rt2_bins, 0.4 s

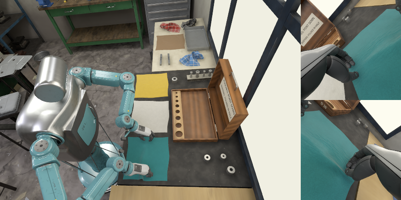R 495 -247 13, 1 0 -100, 100 -1 1, 4, tips 16 40 121, 20 57 123, 4 63 123. L 498 -41 15, 0 -1 -100, -100 1 0, 22, tips 15 -29 124, 21 -65 125, 4 -67 125. Base. Camera 663 -535 1005, -12 63 -77, 99 4 -12

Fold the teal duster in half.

0 128 128 128 128 128 128 206 127 121 129 129 132 129 128 130 129 128 128 129 128 128 128 224 128 118 126 128 136 127 128 130 127 128 128 128
